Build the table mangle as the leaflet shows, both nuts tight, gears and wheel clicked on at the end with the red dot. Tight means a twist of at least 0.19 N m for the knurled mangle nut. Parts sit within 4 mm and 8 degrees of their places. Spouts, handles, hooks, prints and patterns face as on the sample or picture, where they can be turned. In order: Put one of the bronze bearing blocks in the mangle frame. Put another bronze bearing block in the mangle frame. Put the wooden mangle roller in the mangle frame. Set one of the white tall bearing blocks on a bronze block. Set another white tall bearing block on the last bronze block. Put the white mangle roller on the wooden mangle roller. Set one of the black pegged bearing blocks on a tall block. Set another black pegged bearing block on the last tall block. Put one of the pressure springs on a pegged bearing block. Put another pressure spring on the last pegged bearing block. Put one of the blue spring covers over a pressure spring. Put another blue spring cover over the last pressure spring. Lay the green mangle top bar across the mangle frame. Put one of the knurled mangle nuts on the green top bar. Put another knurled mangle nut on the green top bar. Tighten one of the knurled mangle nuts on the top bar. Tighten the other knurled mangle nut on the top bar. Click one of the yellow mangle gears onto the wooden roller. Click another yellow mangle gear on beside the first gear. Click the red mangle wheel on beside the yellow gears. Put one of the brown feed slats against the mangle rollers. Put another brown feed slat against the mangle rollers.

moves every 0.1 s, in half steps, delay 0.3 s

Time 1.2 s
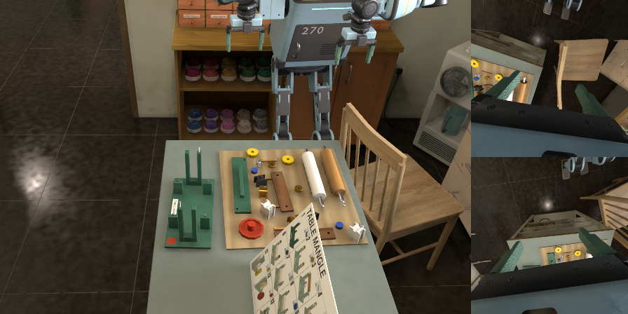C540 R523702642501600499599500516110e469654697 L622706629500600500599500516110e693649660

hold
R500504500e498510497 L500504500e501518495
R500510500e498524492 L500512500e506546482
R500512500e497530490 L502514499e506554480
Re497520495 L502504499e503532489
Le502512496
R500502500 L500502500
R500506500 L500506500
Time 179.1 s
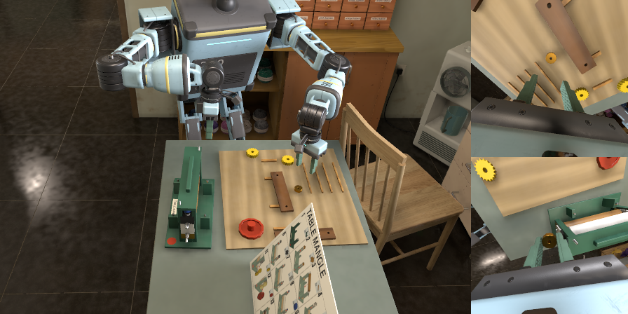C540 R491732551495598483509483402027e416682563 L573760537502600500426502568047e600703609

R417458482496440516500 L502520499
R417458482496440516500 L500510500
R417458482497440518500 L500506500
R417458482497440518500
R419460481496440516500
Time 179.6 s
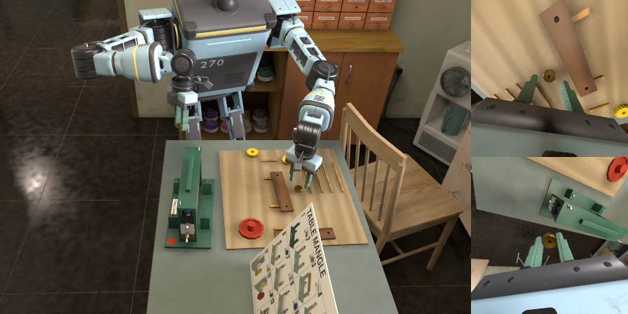C540 R468721546494597475562484423027e396679573 L570770532500600500419500559047e592708606

R424462483496444516500
R432464485497450514500
R452476490497462511500
R468484494498476508500
R486492497
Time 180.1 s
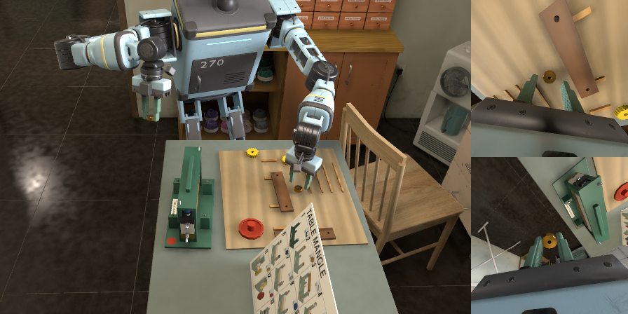C540 R446710541495595468595494468027e380680586 L570771532500600500419500559047e592708606

hold
hold
R500500500500498500500
hold
hold
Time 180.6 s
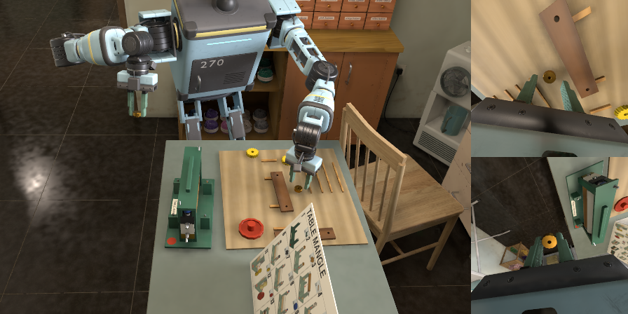C540 R438706539496594466599500487027e376681591 L570771532500600500419500559047e592708606

L500508500
L500518500
L500526500
L500528500
L500524500
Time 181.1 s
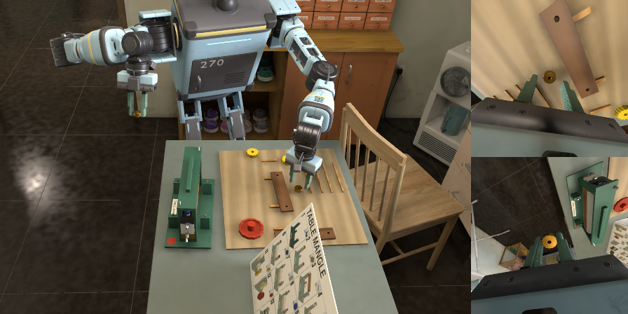C540 R438706539496594466599500488027e376681591 L570771532500600500419500559047e591709606

L500516500
L502508499
hold
L500502500
L500500500500500500460
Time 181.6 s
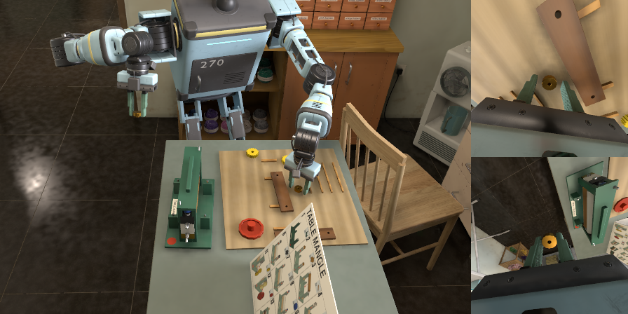C540 R438706539496594466599500488027e376681591 L570777532500600500419500559047e590711606

L500500500500500500460
L500500500500500500460
hold
hold
hold
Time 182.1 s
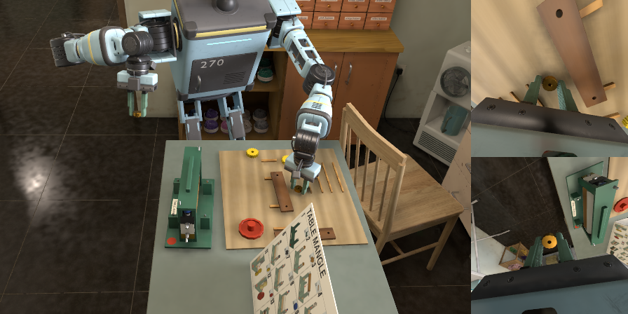C540 R438706539496594466599500488027e376681591 L570778532500600500419500559026e589712606

L500488500
L498472501
L497446502500496500500
L488428507500492500500
L462420518500478500500
L436422534500462500500
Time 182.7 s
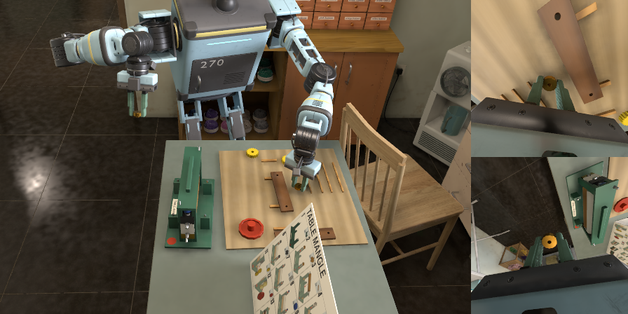C540 R438706539496594466599500488027e376681591 L570774532500600500419500559025e590710606

L419428544500450500500
L409436550501442502500
L404442551501440502500
L404444551502440499500
L404444551502442499500
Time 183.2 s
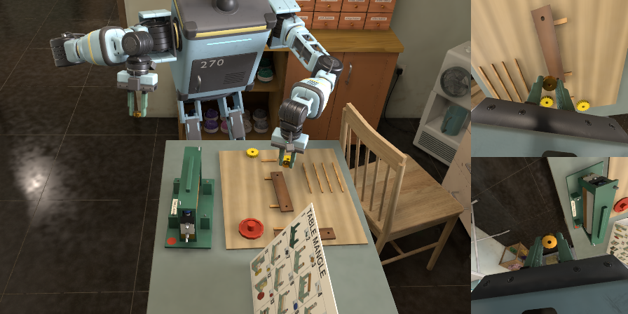C540 R438706539496594466599500488027e376681591 L555754540500600499405500530025e595703607

L406444550501442502500e469462484
Re499494503 L416450544501448502500e470458485
L433460536501458502500e472460489
L454474525501470502500e479468492
L472482515500482500500e489474497
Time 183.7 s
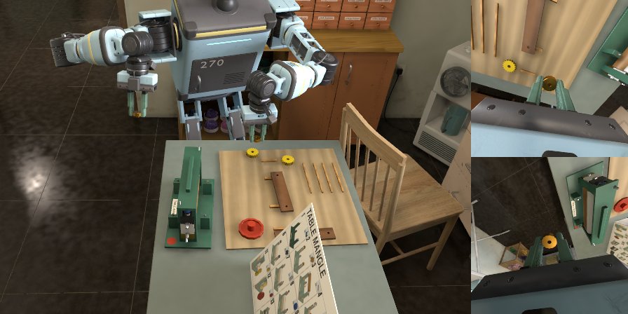C540 R438706539496594466599500488027e376681591 L530739554500600500403500477025e590697604

L488494507502490499500
hold
L500500500500500500500
hold
hold
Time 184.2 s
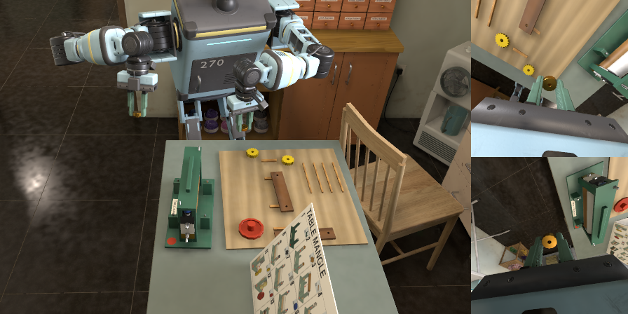C540 R438706539496594466599500488027e376680591 L521733559500600501410500457025e585689602

B499499502
B498496506
B496493511
B494490515
B492487519
B491484523
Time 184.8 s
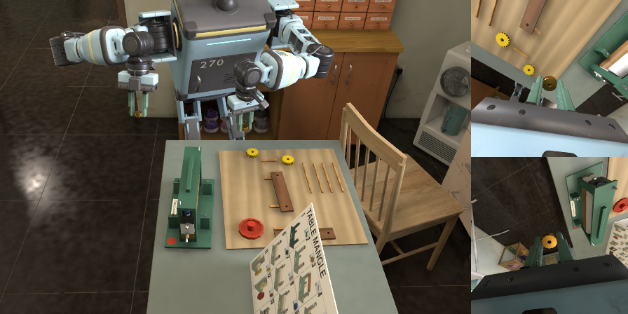C540 R439706539496594466599500489027e376680590 L521733560500600500410500457025e584689603

B490482528
B489479531
B487477535
B486474539
B485472542
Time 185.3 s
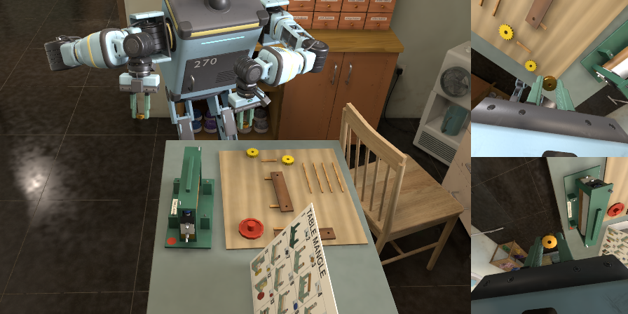C540 R442706536499594466600500498027e374680583 L522733564500600500414500449025e582690612

B483470545
B482468548
B482466551
B482465553
B481463555
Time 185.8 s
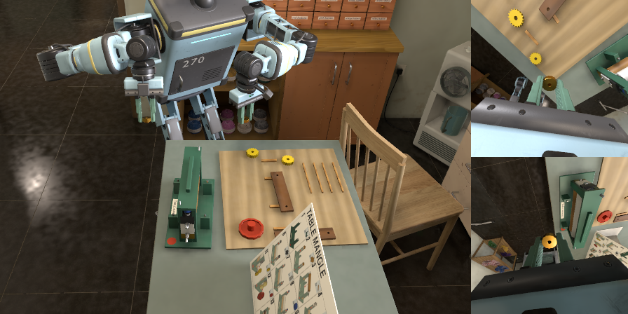C540 R447706532505594466599500513027e373680568 L522733572500600500423500436025e574690628

B480462557
B479461558
B478460559
B478459561
B479459561
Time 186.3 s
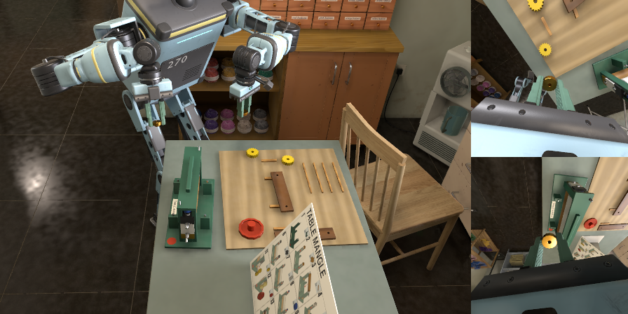C540 R456706528511594468594500534027e376680548 L521733582500600500438500422025e561690647

B479459561
B479459561
B478459561
B479460560
B479460559
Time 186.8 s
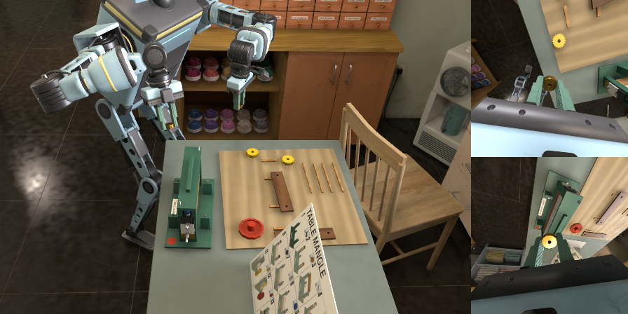C540 R466706525519594471584500554027e383680527 L517733593500600500457500410025e541690665

B480461558
B480462557
B481464554
B481466551
B482467549
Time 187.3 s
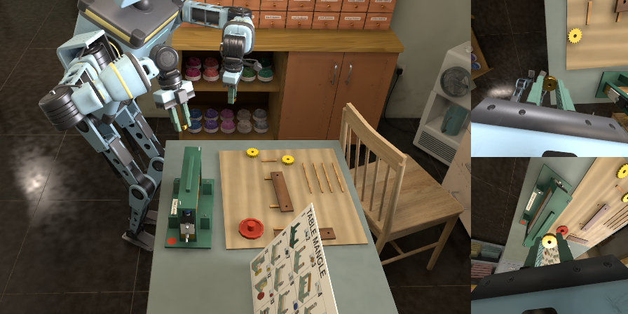C540 R476706525525594476570500572027e395680508 L511733602500600500478500402025e518690678

B483469547
B484471544
B485473540
B487475537
B488478533
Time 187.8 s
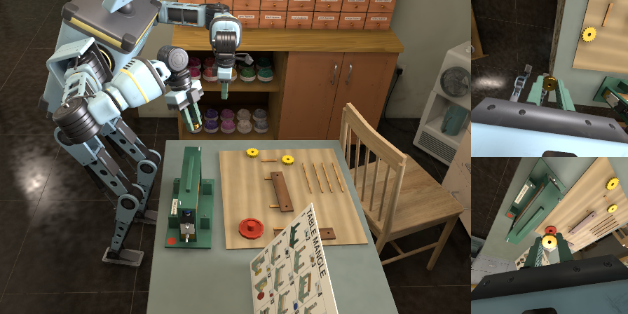C540 R484706526529594481555500583027e409680495 L504733609500600500497500400025e496690685

B489481529
B490484525
B492486522
B494488518
B495491513
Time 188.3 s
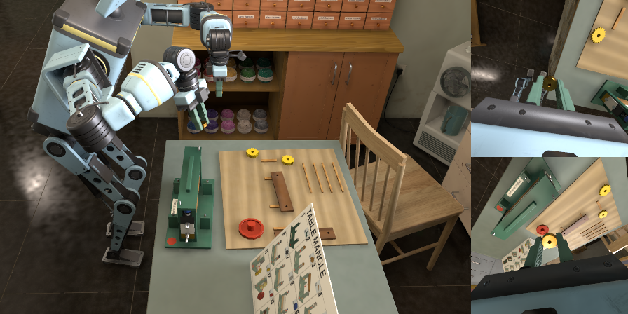C540 R490706528531594485544500590027e419680487 L499733613500600500510500400025e480690687

B497495508
B499498504
B500498501
B500495500
B499491500
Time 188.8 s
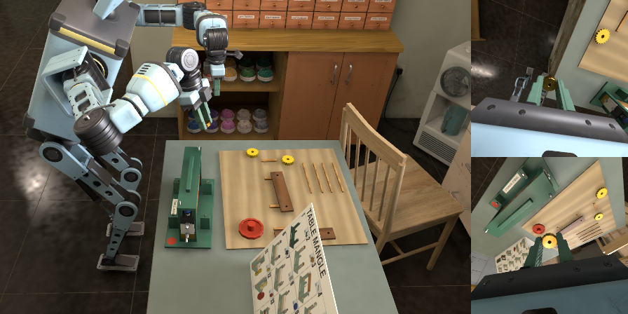C540 R492706529532594487539500592027e425680484 L496733614500600500515500401025e473690687

B499486500
B499481500
B500478500
B500474500
B499471500
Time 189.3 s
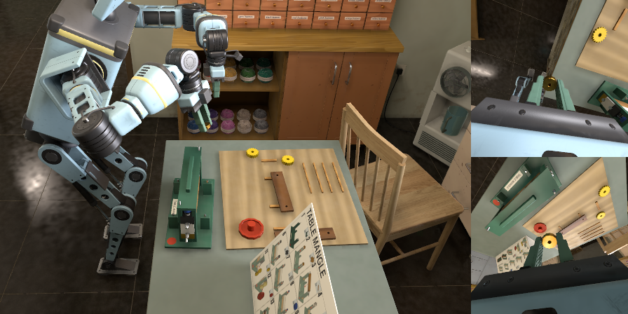C540 R492706525532594486539500592027e425680480 L496733610500600500515500401025e473690684

B499468500
B499466500
B499465500
B499464500
B499463500
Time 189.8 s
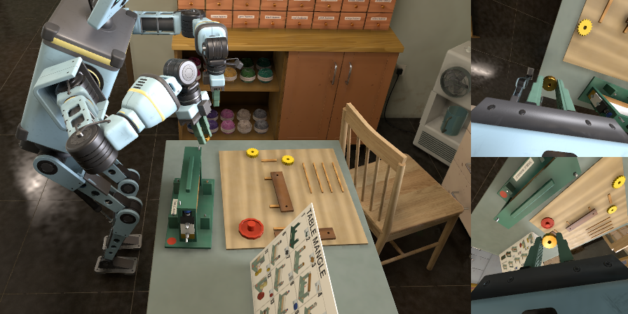C540 R492706510532594487539500592027e425680466 L496733594500600500515500401025e473690669

B499462500
B499462500
B499463500
B499465500
B500467500
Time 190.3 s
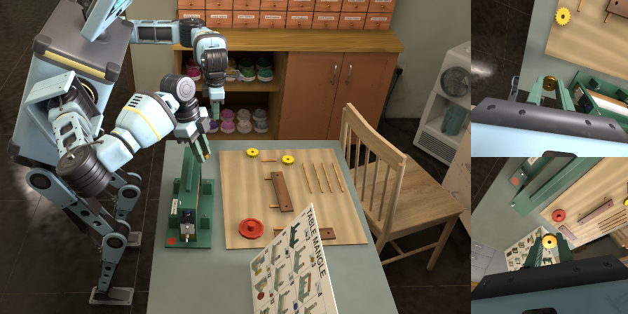C540 R492706489532594487539500592027e425680446 L497733574500600500515500401025e473690649

B500469500
B499472500
B499476500
B499480500
B500483500
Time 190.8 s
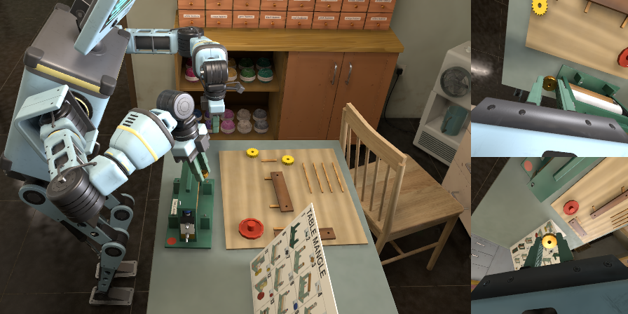C540 R493706471532594487539500592027e425680427 L497733556500600500515500401025e474689631

B500487501
B500492501
hold
hold
hold
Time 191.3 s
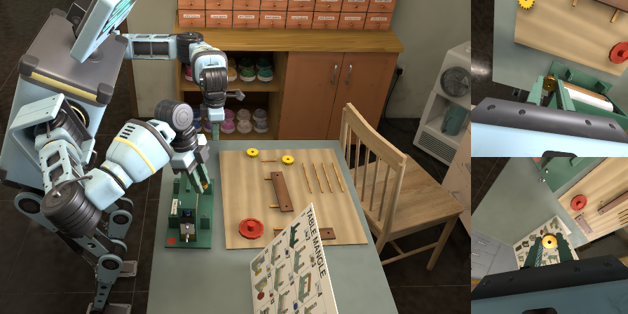C540 R493706462532594487539500592027e426680417 L497733546500600500515500401025e474689620

hold
hold
hold
hold
L491494494500492500500
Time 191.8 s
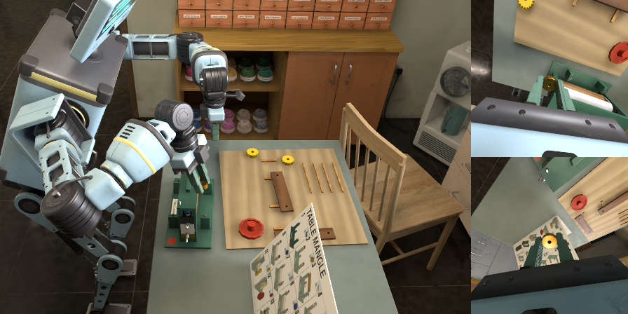C540 R493706462532594487539500592027e426680416 L497733546500600500515500401025e474690620

L481486484500484500500
L465474470500472500500
L456466461500462500500e498470473
L457470463500462500500e496460474
L463484469499468503500e496470479
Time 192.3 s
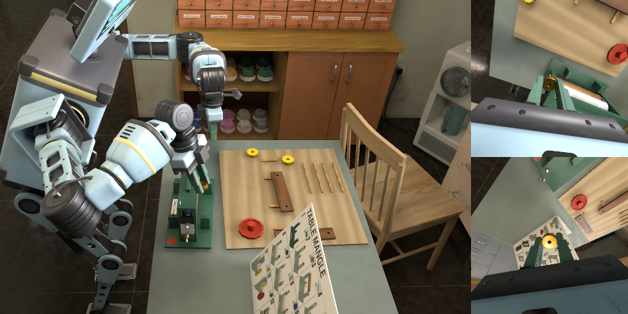C540 R493706462532594487539500592027e426680416 L494731544500600500524500403025e474689618

L476506480499480503500
L489524490500490500500
L496526498500496500500
L498522501
L500516500
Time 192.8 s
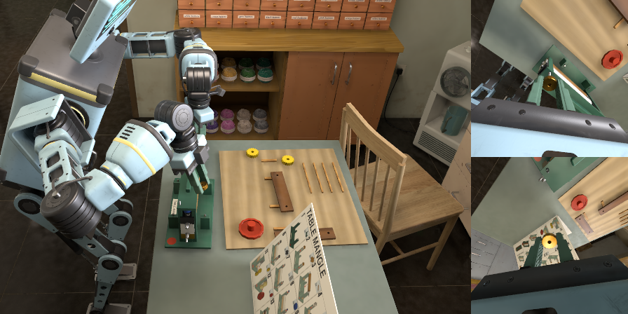C540 R493706462532594487539500592027e426680416 L485728536499600500549500413025e473682612

L500510500
L500504500
L500502500
hold
hold
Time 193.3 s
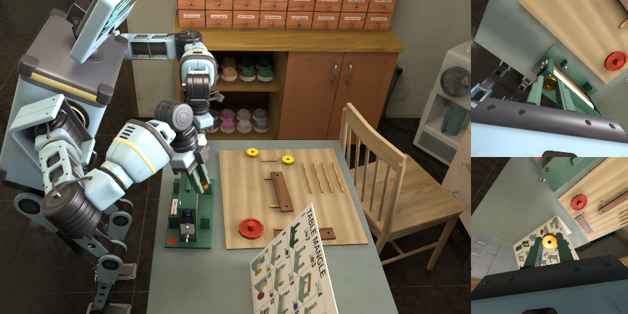C540 R493706462532594487539500592027e426680416 L485733536499600500550501413025e473685612

hold
L500502500
L501506502
L501508502
L500508500
L500510500
L500510500
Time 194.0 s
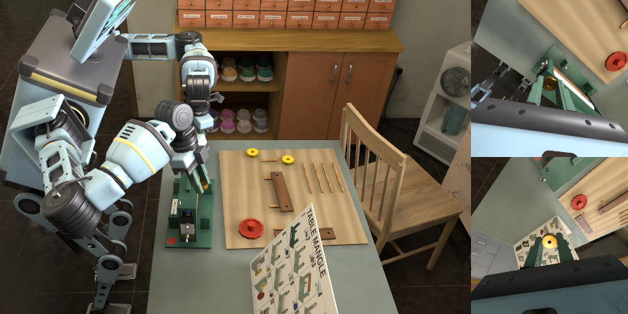C540 R493706462532594487539500592027e426680416 L485734536499600500550501413025e473686613

L500510500
L500510500
L500510500
L500510500
L500508500
